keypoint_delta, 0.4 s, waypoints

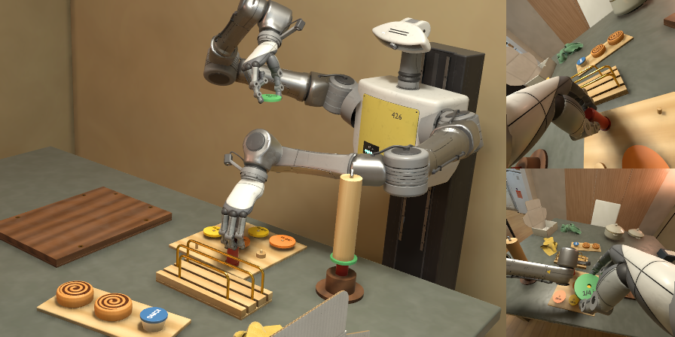R 66 462 1855, 29 90 -31, -74 0 -68, 34, tips 13 15 134, 16 82 135, 7 48 68, -11 47 60. L -7 750 1587, 0 100 0, 39 0 92, 21, tips 15 -31 134, 25 -69 135, 7 -69 135, -11 -63 132. Base. Camera 822, 2 34 94, 100 -5 0

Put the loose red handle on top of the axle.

R500500500489500491511500511t499515498i501486498m500500500r500499500 L523452479494499489505500517t501490498i499507498m500503499r500500500 B500500500
